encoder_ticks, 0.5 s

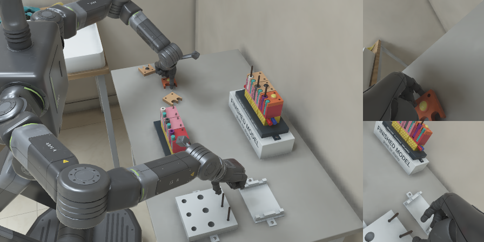R joints 107 56 -120 95 92 -34 7, 548 -262 124, 1 1 -100, 85 52 1, 17, tips 15 25 124, 15 69 126, 6 44 74, -10 40 66, -21 39 59. L joints 82 55 -106 101 60 -100 150, 419 389 17, -1 0 -100, 16 -99 0, 37, tips 15 -11 125, 15 -81 126, 6 -44 74, -10 -40 66, -21 -39 60. Torso joints 278. Base. Camera 381 -965 1037, 5 73 -68, 100 -7 -1
3265,2683,682,3129,3096,1667,2132,17,15,25,124,15,69,126,6,44,74,-10,40,66,-21,39,59,2986,2674,843,3194,2735,916,3752,37,15,-11,125,15,-81,126,6,-44,74,-10,-40,66,-21,-39,60,278,0,0,2048

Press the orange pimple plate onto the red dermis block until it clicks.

3265,2683,682,3129,3096,1667,2132,17,16,25,124,15,69,126,6,43,74,-10,40,66,-21,39,59,2988,2676,846,3199,2736,912,3753,19,16,-32,122,17,-58,122,6,-44,70,-10,-40,62,-20,-39,56,278,0,0,2048
